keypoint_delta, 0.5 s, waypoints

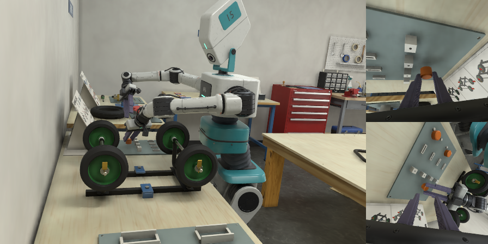R -279 373 1777, 18 71 -68, 53 -65 -54, 41. L -256 486 1660, -42 70 58, -81 1 -59, 31. Base. Camera 533, 2 22 98, 100 -8 0

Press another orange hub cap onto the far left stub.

R500500500500499499500499500 L528415351540514512476498486 B500500500
